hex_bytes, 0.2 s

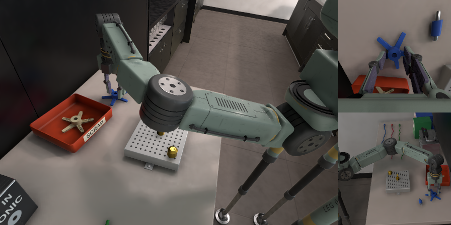R -166 475 629, 0 100 0, 95 0 -31, 42. Base. Camera 511, 6 67 74, 100 -9 0

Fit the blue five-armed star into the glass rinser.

804801833800800800A5F800800800
